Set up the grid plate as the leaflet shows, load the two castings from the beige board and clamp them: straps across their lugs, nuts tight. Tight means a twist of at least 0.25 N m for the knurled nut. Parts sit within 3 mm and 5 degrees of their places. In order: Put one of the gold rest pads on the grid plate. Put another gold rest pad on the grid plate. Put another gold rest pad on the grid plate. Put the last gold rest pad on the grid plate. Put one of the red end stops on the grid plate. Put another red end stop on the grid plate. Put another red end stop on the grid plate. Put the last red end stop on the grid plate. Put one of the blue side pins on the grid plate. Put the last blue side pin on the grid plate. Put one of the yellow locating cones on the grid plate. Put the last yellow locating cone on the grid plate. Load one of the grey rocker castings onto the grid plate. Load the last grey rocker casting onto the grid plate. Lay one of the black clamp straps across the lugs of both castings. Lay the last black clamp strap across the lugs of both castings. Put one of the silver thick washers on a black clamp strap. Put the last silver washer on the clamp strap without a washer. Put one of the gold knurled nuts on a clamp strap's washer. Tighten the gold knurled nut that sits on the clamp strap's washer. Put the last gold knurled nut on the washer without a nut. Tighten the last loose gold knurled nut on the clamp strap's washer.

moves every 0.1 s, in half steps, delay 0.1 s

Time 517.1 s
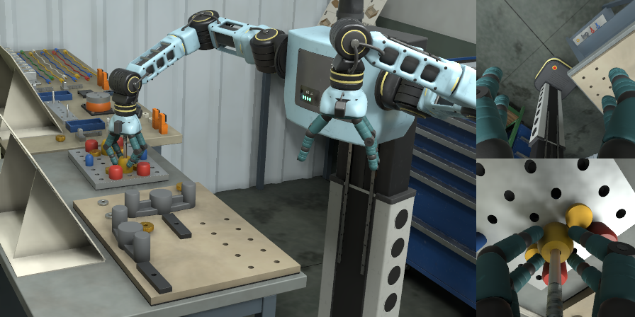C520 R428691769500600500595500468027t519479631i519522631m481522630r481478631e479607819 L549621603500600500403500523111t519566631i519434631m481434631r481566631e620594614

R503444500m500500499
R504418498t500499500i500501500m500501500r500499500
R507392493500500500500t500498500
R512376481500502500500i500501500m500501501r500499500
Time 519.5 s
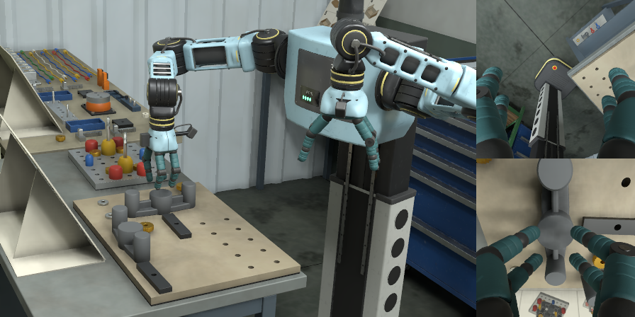C520 R458679706500600500548500412032t519476631i519524631m481524631r481476631e458620782 L550621603500600500403500523111t519566631i519434631m481434631r481566631e620594614

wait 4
R502500504
hold
hold
hold
R502510504t500493500i500507500m500507500r500493500
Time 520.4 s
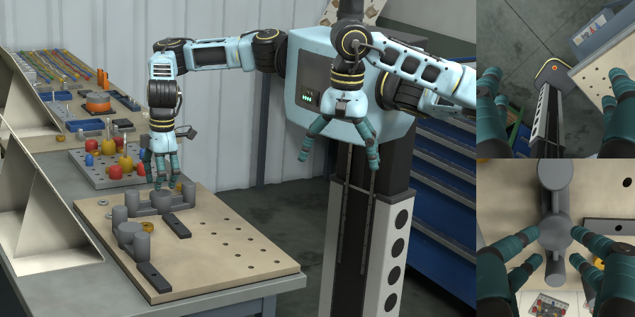C520 R458679706500600500548500412032t519476631i519524631m481524631r481476631e458620783 L550621603500600500403500523111t519566631i519434631m481434631r481566631e620594614

R503524506500502500500t500486500i500514500m500514500r500486500
R503536506
R502542504m500508500
R503540503
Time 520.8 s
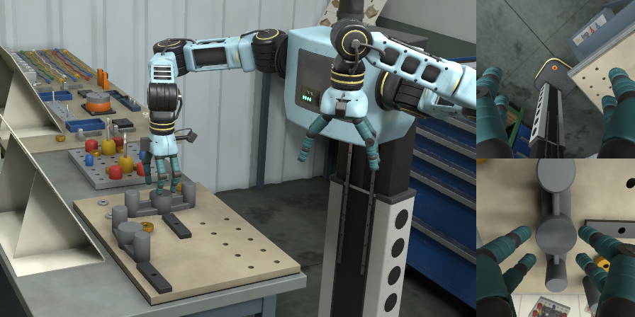C520 R458683707500600500547500412056t519463631i519536631m481536631r481464631e458621783 L550621603500600500403500523111t519566631i519434631m481434631r481566631e620594614

R501534501
R501522501
hold
hold
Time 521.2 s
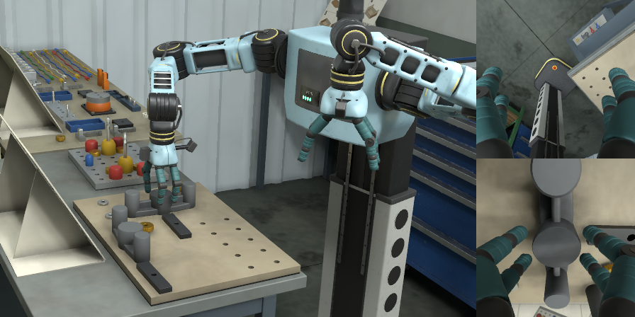C520 R458688707500600500547500412060t519462630i519538631m481538631r481462631e458623783 L549621603500600500403500523111t519566631i519434631m481434631r481566631e620594614

hold
R501500501
hold
Rt499506501i500494501m500494500r500506501
Rt499512501i500488501m500488500r500512501
R501498501500498500500t500512500i500488500m500488500r500512500
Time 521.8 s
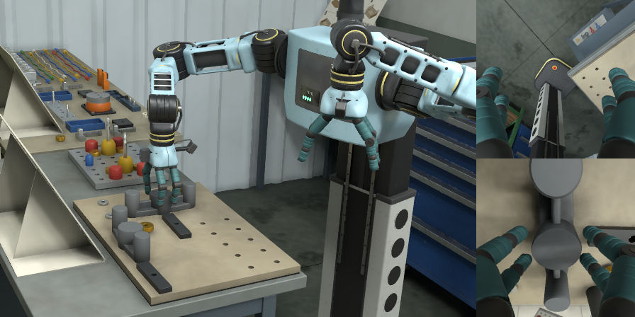C520 R458689707500600500547500412054t519465631i519535631m481535631r481465631e458623783 L550621603500600500403500523111t519566631i519434631m481434631r481566631e620594614

Rt500512500i500488500m500488500r500512500
Rt500505499i500491498m500491498r500509498
Rt500517494i500473490m500473490r500527490
Rt500528487i500457478m500457478r500542478
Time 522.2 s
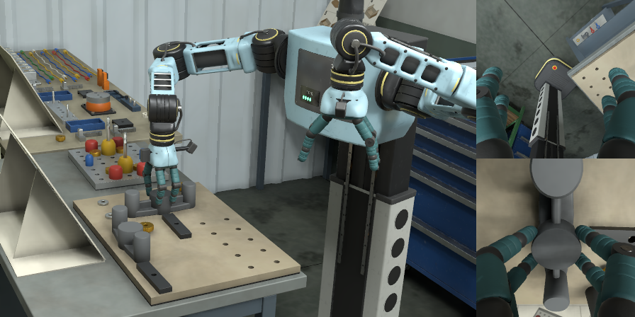C520 R458689707500600500548500412039t519473631i519528632m481529631r481473632e458623783 L550621603500600500403500523111t519566631i519434631m481434631r481566631e620594614

Rt500530486i500454474m500454474r500545474
R500494503m500455475
R500478503i500456475r500544475
R499456504t499527488
R495426511500492500500
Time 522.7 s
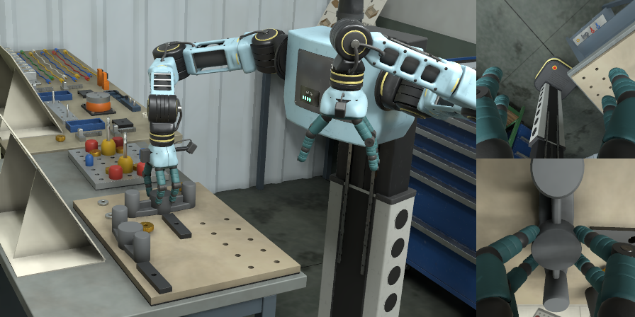C520 R458688707500600500548500412035t520476630i519527631m481528631r481474631e458623783 L549621602500600500403500523111t519566631i519434631m481434631r481566631e620594614

R491396522500480500500
R484390534500466500500
R476378546500458500500
R466392556500452500500
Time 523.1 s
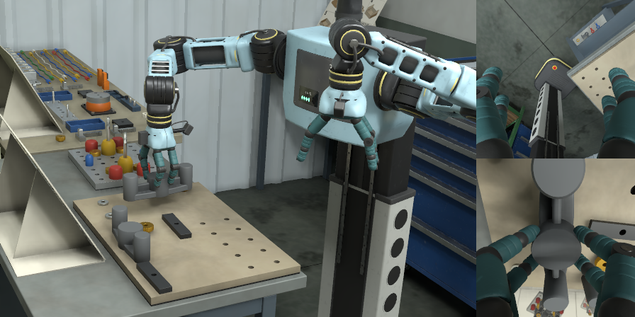C520 R455674711501600500560500420035t520476630i519527631m481528631r481474631e459618788 L549621603500600500403500523111t519566631i519434631m481434631r481566631e620594614

R460406566499450501500
R454428575500448503500
R453440579500448503500
R450452582501448501500
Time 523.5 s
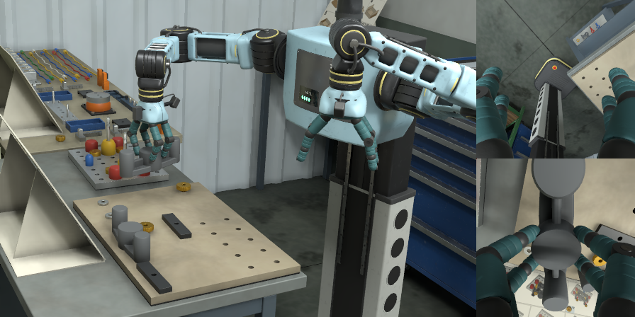C520 R448664722500600500579500439035t520476630i519527631m481528631r481474631e462613797 L549621603500600500403500523111t519566631i519434631m481434631r481566631e620594614

R449458584501448501500
R449466584501448501500
R447468585501448501500
R449468586500448500500
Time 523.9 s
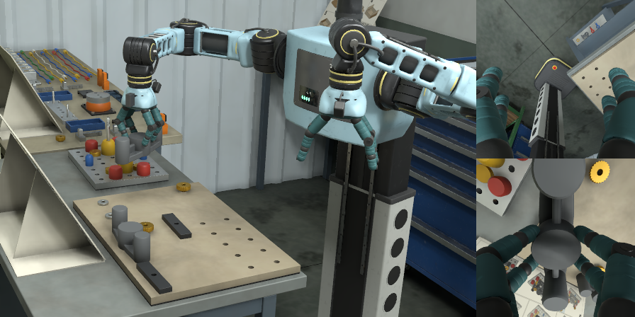C520 R440660735500600500593500464035t520476630i519527631m481528631r481474631e468610806 L549621603500600500403500523111t519566631i519434631m481434631r481566631e620594614

R449468586500448500500
R450466585500448503500
R450466585500450503500
R450466585500450503500
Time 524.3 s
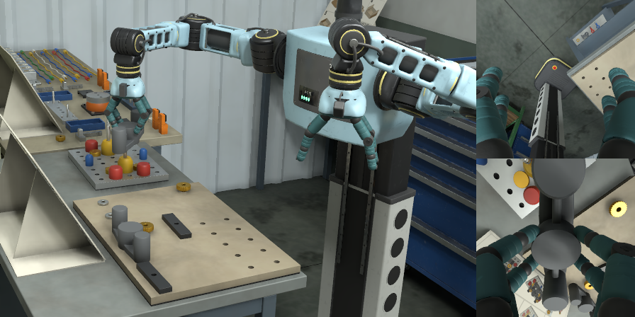C520 R431657748500600500600499491035t521476630i519527631m481528631r481474631e473608813 L549621603500600500403500523111t519566631i519434631m481434631r481566631e620594614

R450468585501450501500
R450470585501448501500
R449476586501448501500
R448484588501448501500e510500512
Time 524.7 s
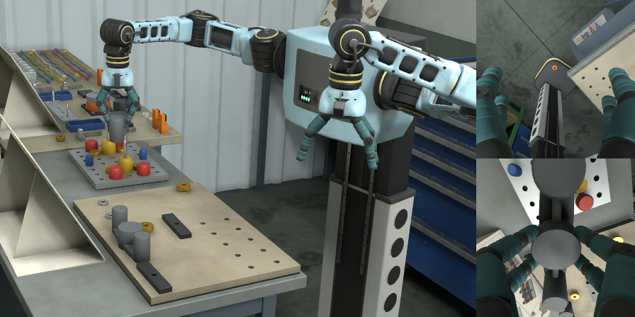C520 R422655761501600500598499518035t521476630i519527631m481528631r481474631e476606816 L549621603500600500403500523111t519566631i519434631m481434631r481566631e620594614

R448496588501450501500e507504510
R448524591501458501500e506506505
R449550586500468503500
R460574572
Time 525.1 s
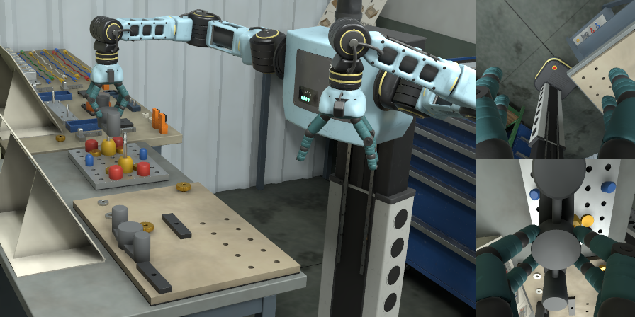C520 R413659775501600500591499541034t521476630i519527631m481528631r481474631e478607817 L549621603500600500403500523111t519566631i519434631m481434631r481566631e620594614

R473586549
R488576527
R498558511
R506530503501500501500
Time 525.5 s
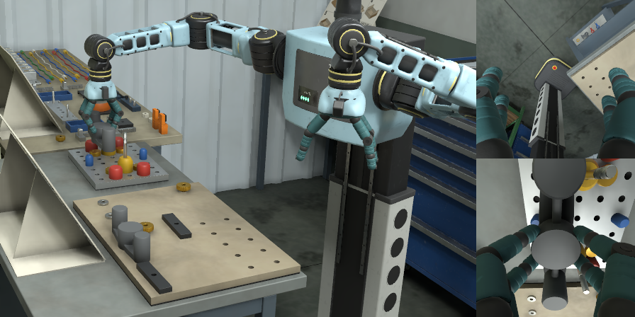C520 R409674782500600499589500545034t521476630i519527631m481527631r481474631e477608817 L549621603500600500403500523111t519566631i519434631m481434631r481566631e620594614

hold
hold
R506486500
hold
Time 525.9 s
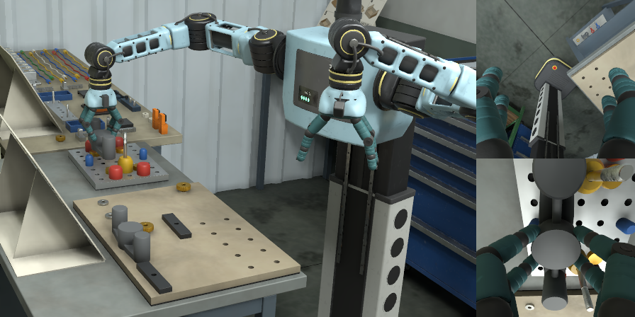C520 R409677782500600500589500545034t521477630i519527631m481527631r481474631e477608817 L549621603500600500403500523111t519566631i519434631m481434631r481566631e620594614

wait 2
R508486497
R510488498500496500500
R513492498
R513496498500494500500
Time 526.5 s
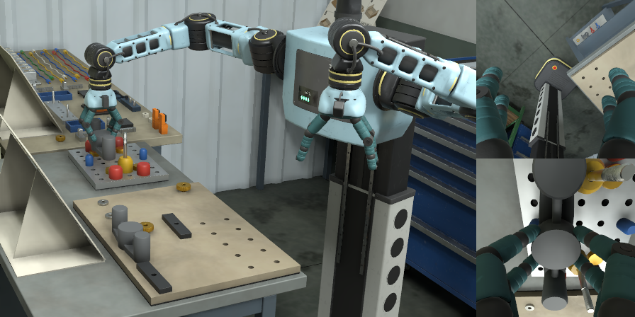C520 R409677782500600500589500545034t521477630i519527631m481527631r481474631e477608817 L549621603500600500403500523111t519566631i519434631m481434631r481566631e620594614

R510502498
R510510498
R507516498
R507520498500500503500
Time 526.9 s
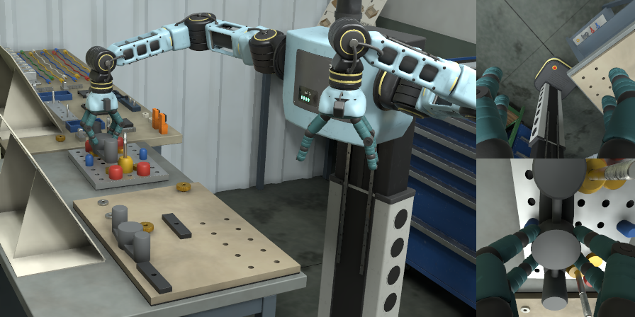C520 R410680782501600500588499547034t521477630i519527631m481527631r481474631e477608816 L549621603500600500403500523111t519566631i519434631m481434631r481566631e620594614

R506510500
R506500500
hold
hold
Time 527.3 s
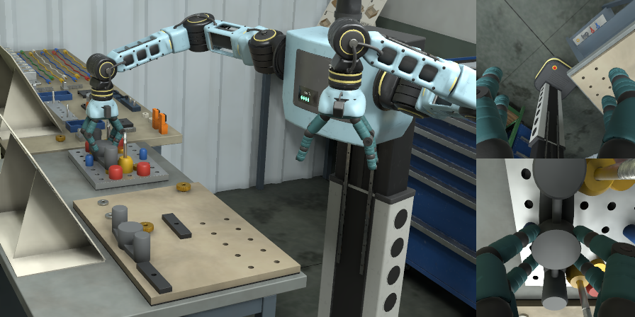C520 R410685782500600500588500547034t521477630i519526631m481527631r481474631e477608816 L549621603500600500403500523111t519566631i519434631m481434631r481566631e620594614

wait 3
R507484498
R508482497
R510480495
hold
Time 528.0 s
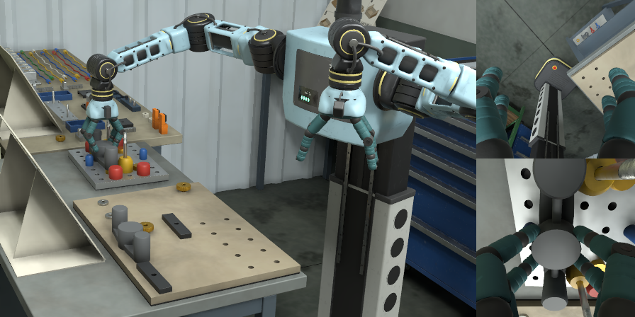C520 R410685782500600500588500547034t521477630i519526631m481527631r481474631e477608816 L549621603500600500403500523111t519566631i519434631m481434631r481566631e620594614

hold
hold
R507496498t498520492i500465484m500465484r500535484
Rt499507498i500487497m500487497r500513497
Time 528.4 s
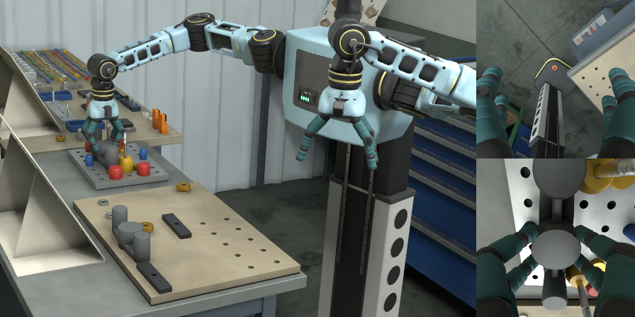C520 R411684782500600500588500547034t521476630i519527631m481528631r481474631e477608816 L549621603500600500403500523111t519566631i519434631m481434631r481566631e620594614

Rt500499500i500501500m500501500r500499500
Rt500497500i500503500m500503500r500497500
Rt500496500i500505500m500505500r500496500
R506494497t499494500i500505499m500506499r500495499
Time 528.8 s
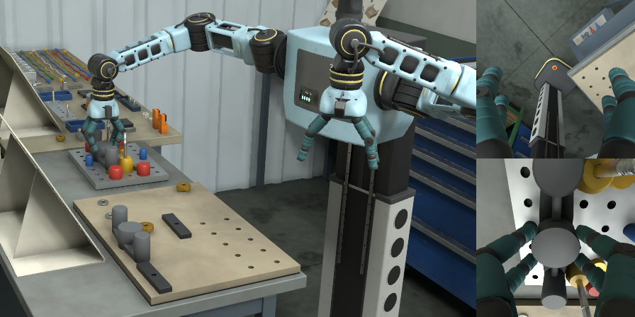C520 R411684781499600500588501547043t521471630i519531631m481531631r481470632e477608816 L549621603500600500403500523111t519566631i519434631m481434631r481566631e620594614

R504482498t498494501i500504500m500503500
R503460500t497495501i500502500r500498500
R505430494t498498501
R511406480t499500500
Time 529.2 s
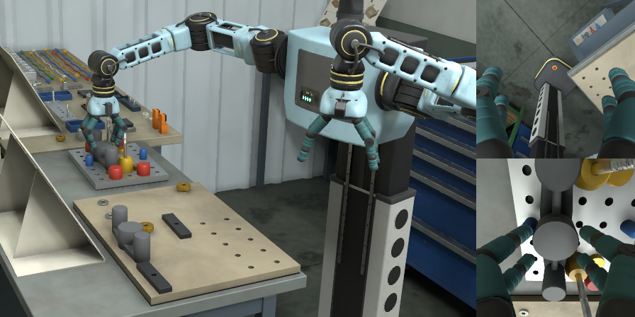C520 R411679781499600500588501547053t519465631i519534631m481534631r481466631e477608817 L549621603500600500403500523111t519566631i519434631m481434631r481566631e620594614

R523400453t500501500
R532404425
R541424398
R547446380500502497500
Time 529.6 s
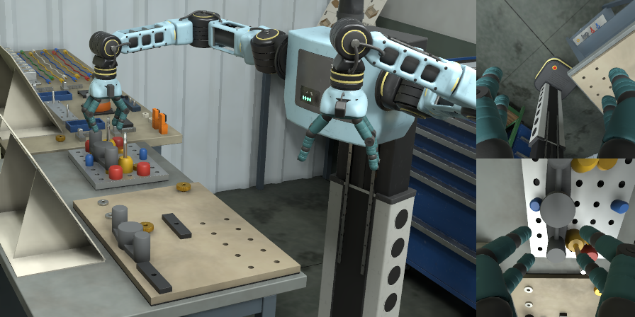C520 R415665771499600500588501547052t519466631i519534631m481534631r481466631e477607817 L549621603500600500403500523111t519566631i519434631m481434631r481566631e620594614

R550470368
R552488363499504499500
R554498361500504500500
R555504362500504500500e448516435
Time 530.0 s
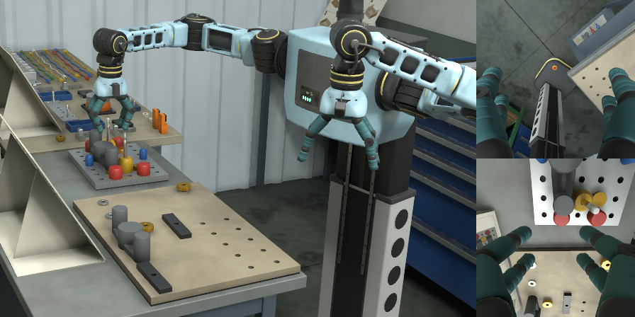C520 R422661751500600500589500546052t519466631i519534631m481534631r481466631e470610810 L549621603500600500403500523111t519566631i519434631m481434631r481566631e620594614

R555506362499504499500e448514427
R555506362
R554506361499504499500
R554506361
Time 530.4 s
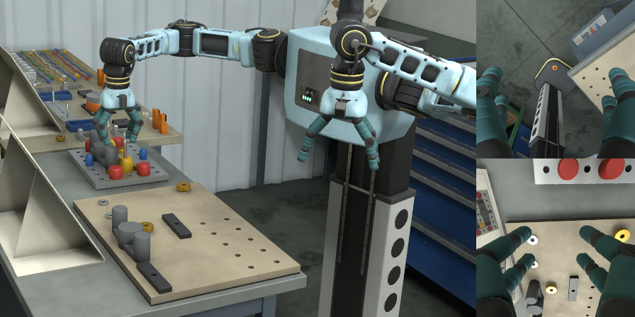C520 R430663729500600501590500544052t519466631i519534631m481534631r481466631e463612798 L549621603500600500403500523111t519566631i519434631m481434631r481566631e620594614

R554506361499504501500
R552508363499504501500
R554512364
R554518367497504500500
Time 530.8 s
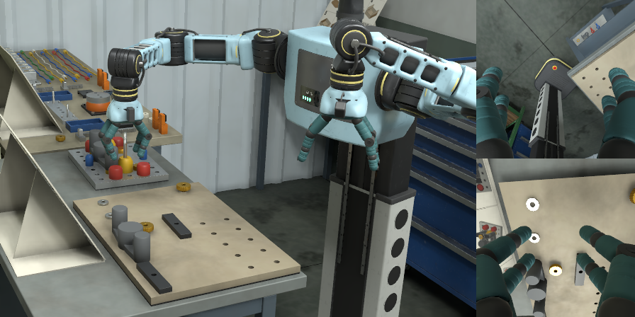C520 R437664707500600501591500542052t519466631i519534631m481534631r481466631e457615781 L549621603500600500403500523111t519566631i519434631m481434631r481566631e620594614

R550528377
R543536393
R532540423
R521538451
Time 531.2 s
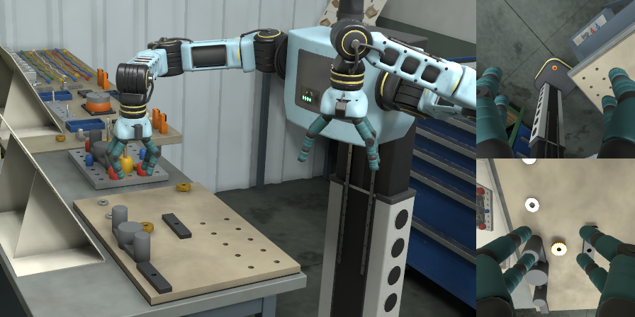C520 R444669689500600501591499541052t519466631i519534631m481534631r481466631e455618765 L550621602500600500403500523111t519566631i519434631m481434631r481566631e620594614

R511528477
R505518491
hold
hold
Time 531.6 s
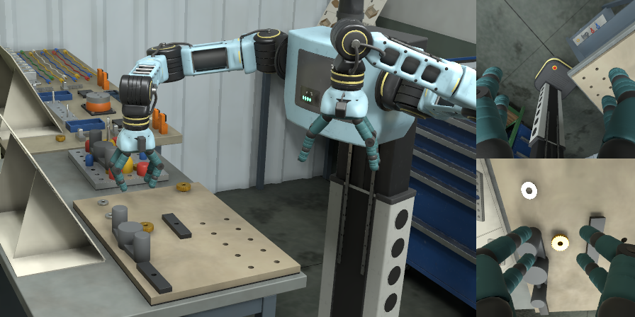C520 R445673686500600500591500541052t519466631i519534631m481534631r481466631e456620762 L550621603500600500403500523111t519566631i519434631m481434631r481566631e620594614

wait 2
R500498503
hold
R499498504
R497500506
hold
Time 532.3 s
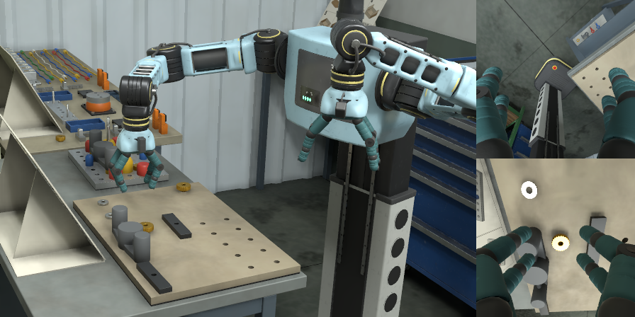C520 R445673686500600500591500541052t519466631i519534631m481534631r481466631e456620762 L550621602500600500403500523111t519566631i519434631m481434631r481566631e620594614

hold
R499500504
hold
hold
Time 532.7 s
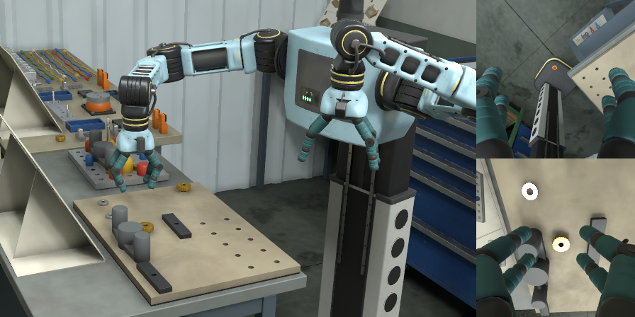C520 R444673686500600500591500541052t519466631i519534631m481534631r481466631e456620763 L550621602500600500403500523111t519566631i519434631m481434631r481566631e620594614

hold
hold
B505505501
B515515502
B525527503
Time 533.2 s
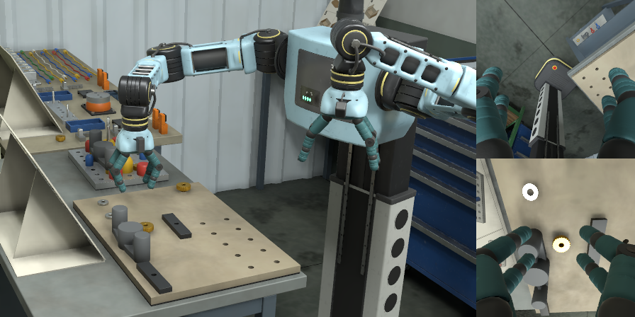C520 R444673686500600499591500541052t519466631i519534631m481534631r481466631e455620759 L550620602500600500403500523111t519566631i519434631m481434631r481566631e620594610

B532535503
B535537504
B532534504
B523525503
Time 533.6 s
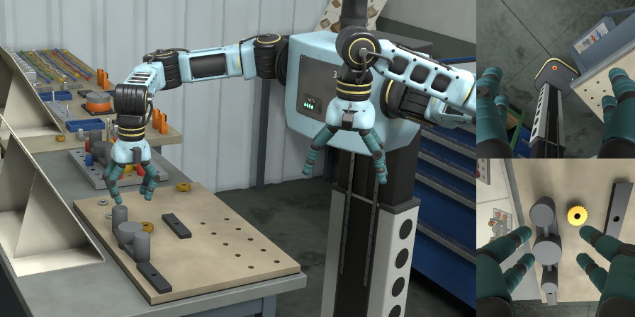C520 R445673662500600500591500542052t519466631i519534631m481534631r481466631e455620737 L551622579500600501402500521111t519566631i519434631m481434631r481566631e621594591

B512512501
hold
hold
hold
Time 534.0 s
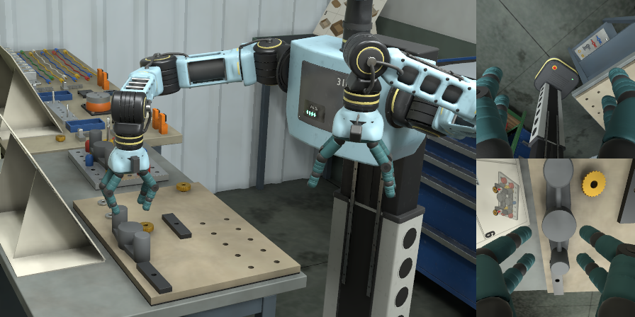C520 R445673657500600500591500542052t519466631i519534631m481534631r481466631e455620734 L551621575500600500402500521111t519566631i519434631m481434631r481566631e622594587

hold
hold
hold
hold
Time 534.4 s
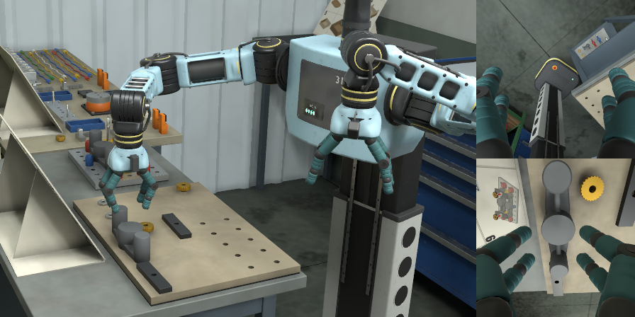C520 R445673656500600500591500542052t519466631i519534631m481534631r481466631e455620733 L551621574500600500402500521111t519566631i519434631m481434631r481566631e622594587

hold
hold
hold
hold
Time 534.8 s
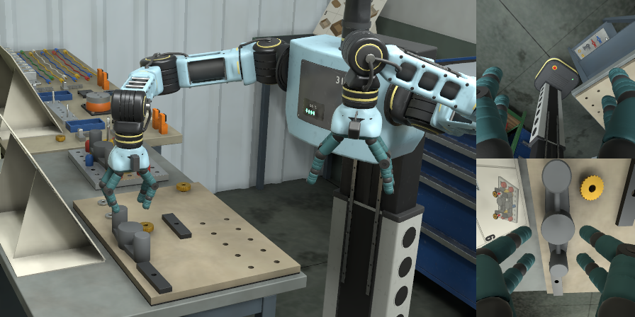C520 R445673657500600500591500542052t519466631i519534631m481534631r481466631e455620733 L551621575500600500402500521111t519566631i519434631m481434631r481566631e622594587

R501512499
R501524499
R501534499
R501536499
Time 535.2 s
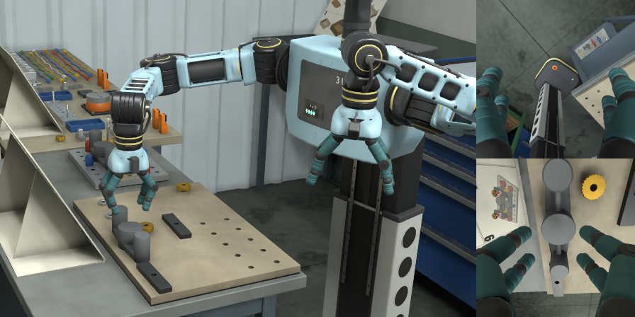C520 R445675656500600500591500542052t519466631i519534631m481534631r481466631e455621733 L551621574500600500402500521111t519566631i519434631m481434631r481566631e622594587

R503526500
R501514501
hold
hold
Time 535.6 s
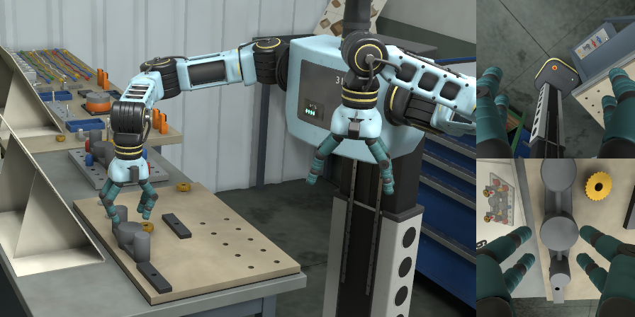C520 R445679656500600500591500543052t519466631i519534631m481534631r481466631e455622732 L551621574500600500402500521111t519566631i519434631m481434631r481566631e622594587

hold
R504510504t500496500i500504500m500504500r500496500
R507522507
R507538507500498500500
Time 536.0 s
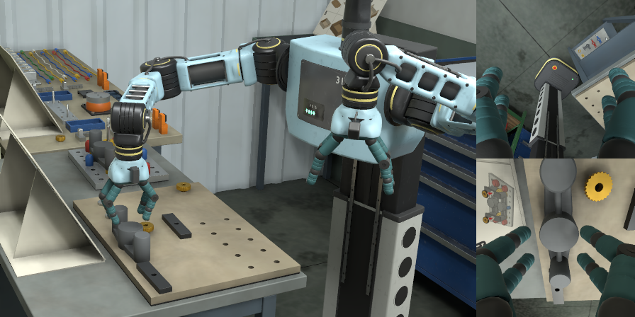C520 R445681656500600500591500542057t519464631i519536631m481536631r481464631e455623733 L551621574500600500402500521111t519566631i519434631m481434631r481566631e622594587

R507546507m500502500
R504544504t500499500
R503534503
R501522501
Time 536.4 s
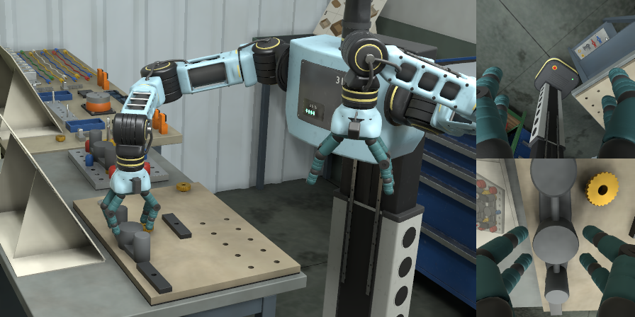C520 R446687657500600500590500543059t519462631i519537631m481538631r481463631e456625733 L551621574500600500402500521111t519566631i519434631m481434631r481566631e622594587

R500510503
hold
hold
hold
R501500501500498500500t500512500i500488500m500488500r500512500
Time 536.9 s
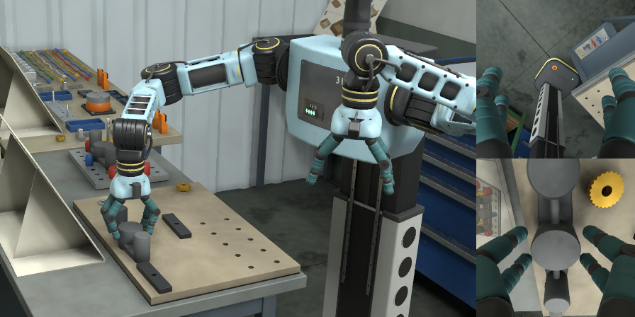C520 R446689657500600500590500543059t519462631i519538631m481538631r481463631e456626733 L551621574500600500402500521111t519566631i519434631m481434631r481566631e622594587

hold
Rt500512500i500488500m500488500r500512500
R501498501500498500500t500505500i500495500m500494500r500505500
Rt500511497i500482495m500481495r500519495
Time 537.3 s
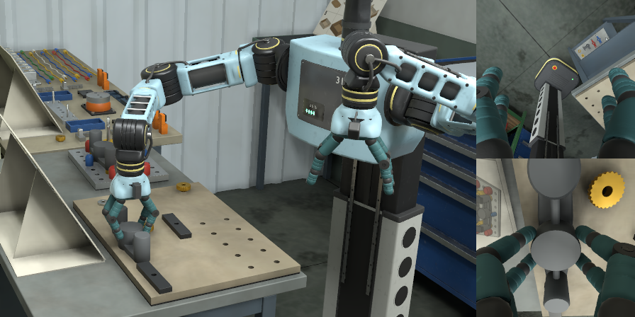C520 R446689657500600500590500544040t519472632i519528632m481529632r481471632e456626733 L551621574500600500402500521111t519566631i519434631m481434631r481566631e622594587

Rt500523491i500465484m500464484r500536484
Rt500524490i500464483m500462482r500538482
R501494501t500520493i500468486m500466485r500534485
R503478503t499519493m500466485
R501454504499502501500r500534485
R500418508t499522492i500465484m500462482r500538482
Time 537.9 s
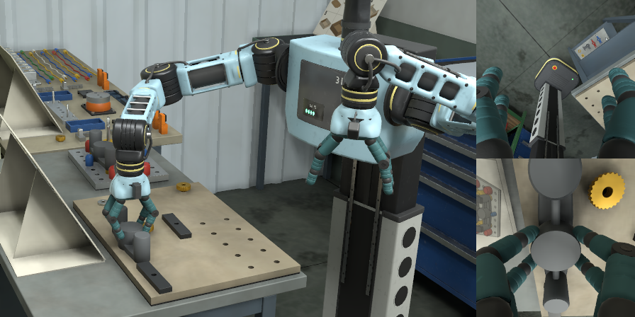C520 R446689657500600500590500545035t520475630i519526631m481528631r481472631e456625733 L551621574500600500402500521111t519566631i519434631m481434631r481566631e622594587

R499380518499502501500t499525490i500461480m500458479r500542479
R501344540t499528488i500457476m500455475r500545475
R498340562
R493354588
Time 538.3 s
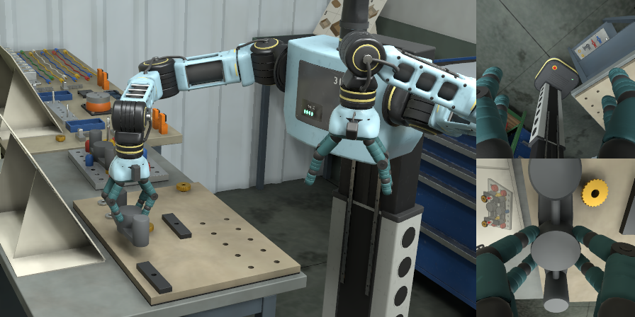C520 R445673660500600500590500544033t520476630i519525631m481528631r481472631e454619738 L551621574500600500402500521111t519566631i519434631m481434631r481566631e622594587

R486380612
R484410632
R482432645
R483452653
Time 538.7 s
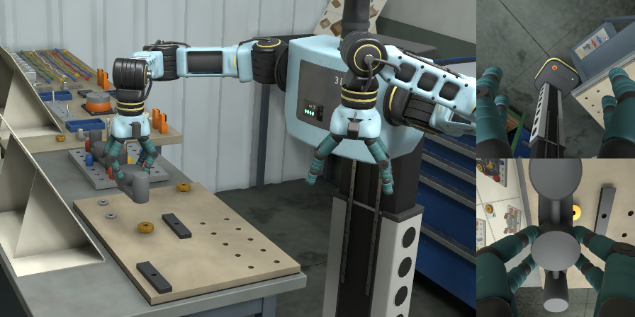C520 R442657677500600499590501544033t520476630i519525631m481528631r481472631e456613755 L551621574500600500402500521111t519566631i519434631m481434631r481566631e622594587

R483464656
R483470656
R483472656
R483474656
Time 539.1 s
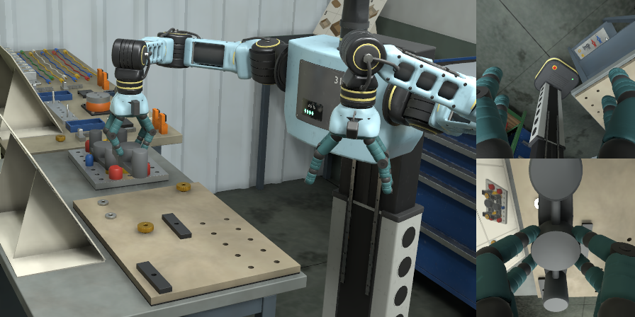C520 R439654700500600499590501544032t520476630i519525631m481528631r481472631e465610775 L551621575500600500402500521111t519566631i519434631m481434631r481566631e622594587

R483474656
R483472656
R484470657e589482581
R484470657e589482566
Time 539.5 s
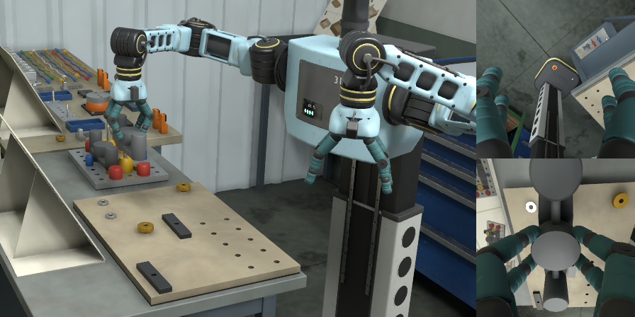C520 R436652724500600499590500544032t520477630i519525631m481528631r481472631e479605791 L550621575500600500402500521111t519566631i519434631m481434631r481566631e622594587

R483472656e584486557
R484472654e581488548
R484472654e570492537
R484474654
